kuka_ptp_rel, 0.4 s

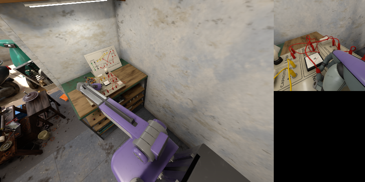R joints -9 80 260 -52 -85 165, 829 -58 929, 61 -41 -68, -64 -76 -12, 0, tips 18 37 104, 19 57 103, 7 33 70, -8 29 64, -17 31 56. Torso joints 697. Base. Head -42 50. Camera 14 120 1673, 48 -43 -76, -67 -74 0

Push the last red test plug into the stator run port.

PTP_REL {A1 0.04, A2 -0.14, A3 -0.3, A4 -0.01, A5 0.12, A6 0.08}
GRIP(0.1)
SET_thumb({thumb_x 1.0, thumb_y 5.0, thumb_z -4.1})
SET_index({index_x 1.2, index_y -4.2, index_z -3.3})
